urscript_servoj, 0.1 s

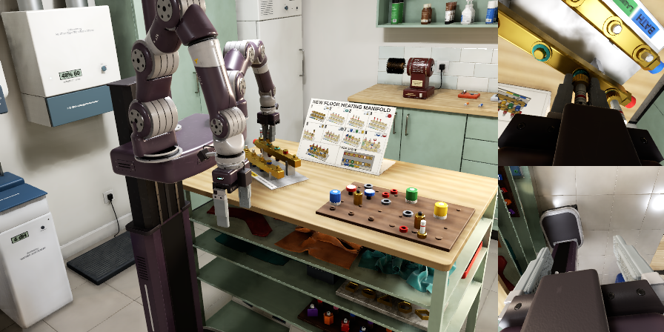R joints 13 15 18 128 0 18 -13, 329 -248 269, 0 0 -100, 0 -100 0, 94. L joints 101 57 24 61 0 37 161, -37 670 129, -1 0 -100, -99 14 1, 26. Torso joints 908. Base. Camera 838 -1041 759, -47 80 -37, 88 48 -6
servoj([0.2219, 0.2673, 0.3160, 2.2393, 0.0018, 0.3203, -0.2236]) # right
rq_move(0) # right
servoj([1.7691, 1.0011, 0.4207, 1.0635, -0.0067, 0.6491, 2.8039]) # left
rq_move(185) # left
set_torso([0.908])
set_base([0.000, 0.000, 0.0000])

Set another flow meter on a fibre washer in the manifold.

servoj([1.7690, 1.0080, 0.4218, 1.0598, -0.0067, 0.6434, 2.8040]) # left
rq_move(255) # left
set_base([0.000, 0.000, 0.0001])
